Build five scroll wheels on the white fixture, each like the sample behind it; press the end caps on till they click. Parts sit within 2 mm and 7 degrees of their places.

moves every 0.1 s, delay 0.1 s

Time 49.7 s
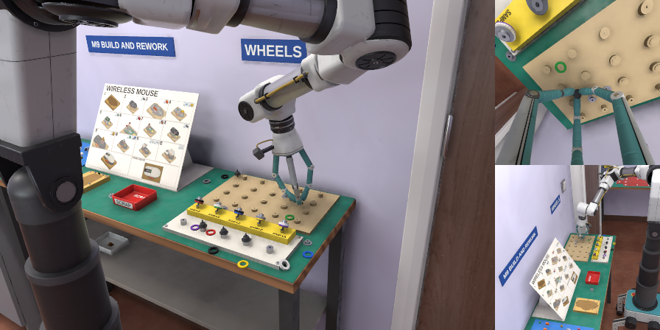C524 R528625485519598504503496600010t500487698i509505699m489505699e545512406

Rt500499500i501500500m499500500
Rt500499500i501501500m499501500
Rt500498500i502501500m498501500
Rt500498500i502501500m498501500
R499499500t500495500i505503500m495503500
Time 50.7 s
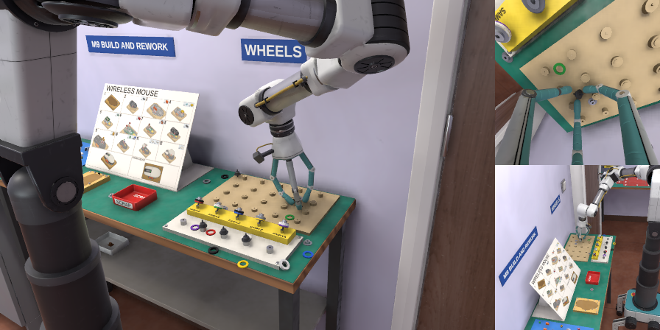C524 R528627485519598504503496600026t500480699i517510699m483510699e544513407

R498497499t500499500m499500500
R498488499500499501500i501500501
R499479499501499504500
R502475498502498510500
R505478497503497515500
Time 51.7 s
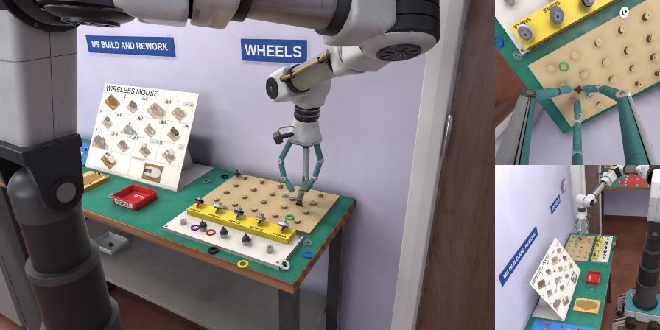C524 R529617484491599511498489599028t500480700i518510700m482510700e550506394

R507497498505495520500
R504503499505496516500
R501507500504498510500
R498509500502499505500
R496507501
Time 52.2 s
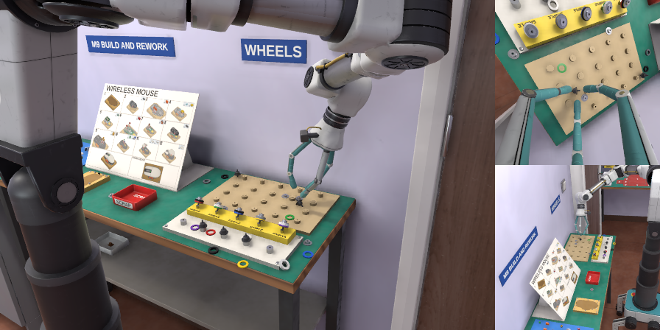C524 R531617484465592517496480598028t500480700i518510700m482510700e550509389

R496505500
hold
hold
R499499500
hold
hold
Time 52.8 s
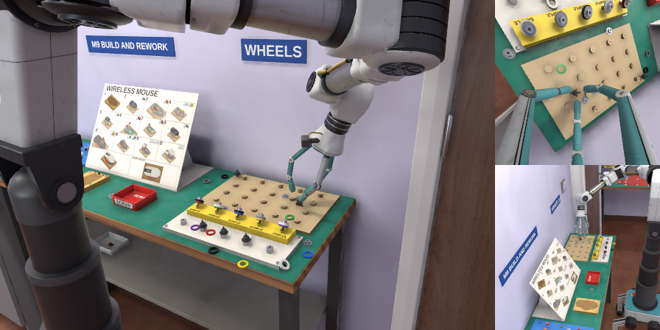C524 R530619484463591518496479598028t500480700i518510700m482510700e550511389

R499501501500502500500
R500504502500505500500
R500506503500507500500
R500507504499507500500
R498510503
R496512503e497504507
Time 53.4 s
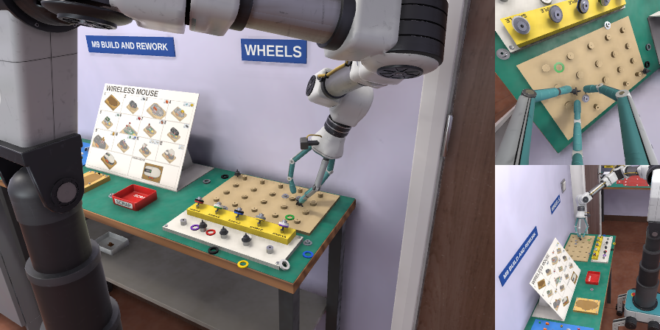C524 R531621485464591520502480598028t500480700i518510700m482510700e550512390

R495512501
R496508501
R497505500
R498503500
hold
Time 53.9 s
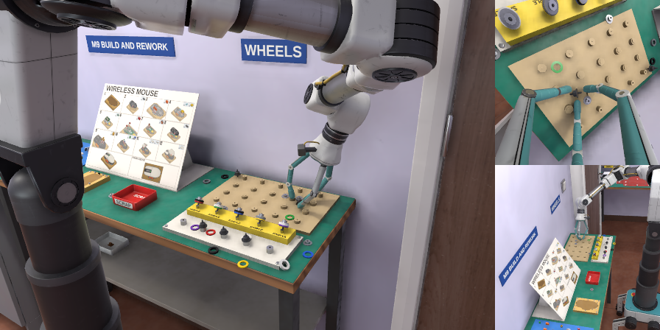C524 R530626486465591520504480598028t500480700i518510700m482510700e549513392

Rm500501500
Rt500503500i497498500m502499500
Rt500505500i495497500m504498500
Ri495497500
Rt500505500i495497500m504498500
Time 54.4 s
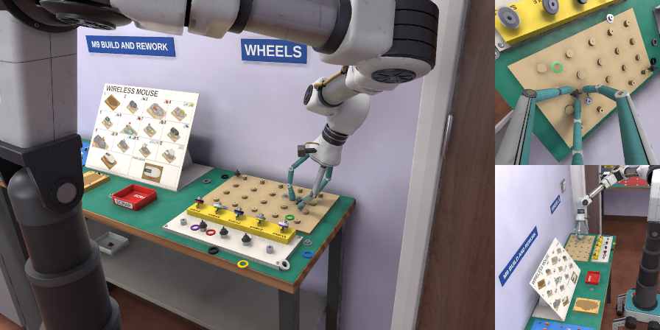C524 R530627486465591520504480598023t500482700i516509700m484509699e549514392

R498499500t500505500i495497500m504498500
Rt500501500i494497499m501500500
Rt500503499i494498498m505497498
Rt500506497i491496495m509495496
Rt500510496i487493494m514492494
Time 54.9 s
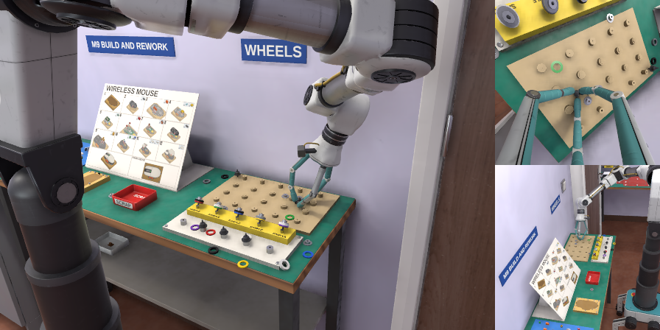C524 R530627486465591520504480598014t500486700i510505700m487508700e549514392

hold
Rt500504499i491496497m508497498
Ri491496497m506499499
hold
Rt500504499i488494496m508499498
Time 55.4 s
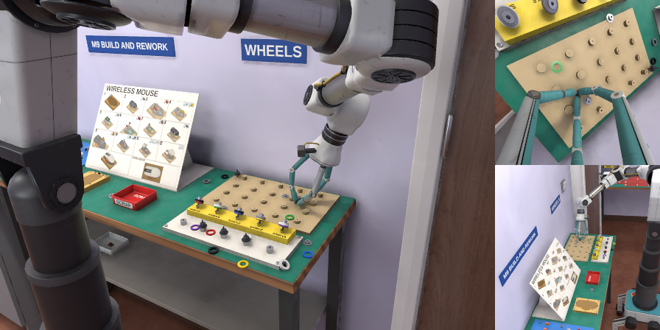C524 R530627487465591520504480598007t500491698i509504699m490504698e549514392

Rt500505498i487493495m510498497
hold
Ri488494495m510498497
R499496499
R501491498m511498497
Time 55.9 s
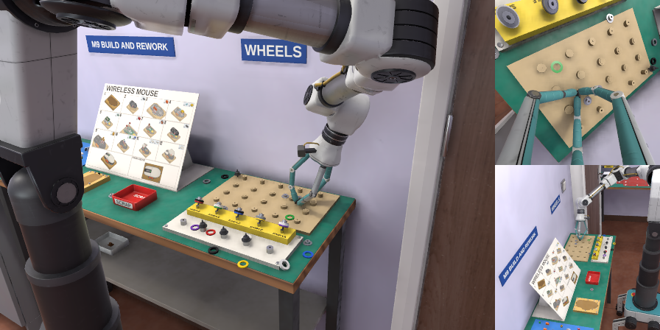C524 R530626486465591520504480598006t500492697i509504699m491505698e549514392

R502486498t500503499m509499497
R502484498t500498502i491498497m505500499
R502486498t500498501i490498496m506500498
R501489499t500500501i488498496m508499498
R500492499t500504498i490497496m508495496
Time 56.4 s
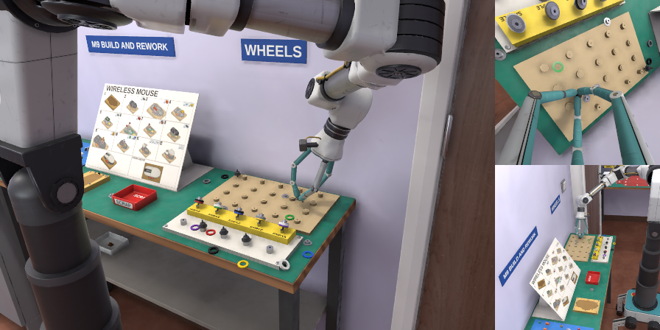C524 R531622486465591520504480598005t500492698i508502698m491505698e550511390

Rt500505498i490497496m510494496
Ri489497496
R499498500
hold
Rm511496496
R499498499501499500500
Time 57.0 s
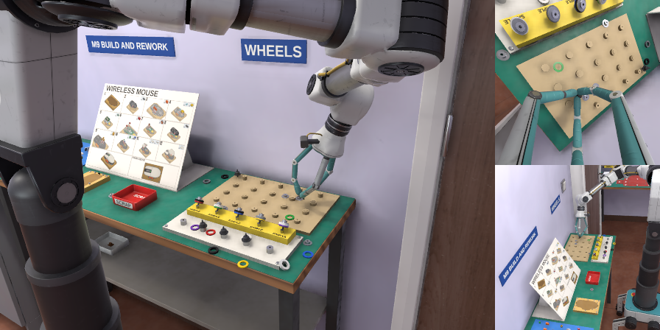C524 R531620485465591520504480598003t500493697i507501698m491505698e550511390

R499495497506492497500
R500492494512484494500
R501492490518476490500
R502493488522472488500m511496496e506496467
R501496487523469486500
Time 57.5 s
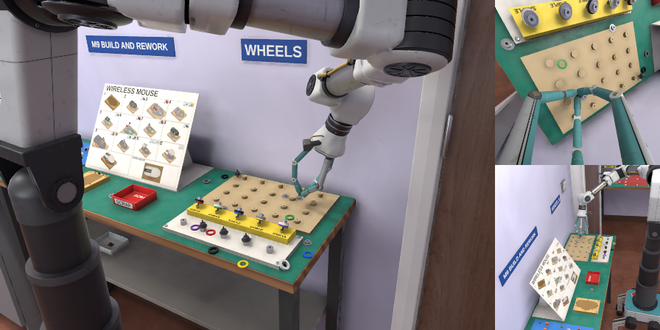C524 R532619484467591525487470594003t500493697i507501698m491505698e551510384

R501497487523468484500
R500498487523468483500
R501499487523469482500i488497496m511496496
R501499487522469481500
R501500486521470479500m512497496
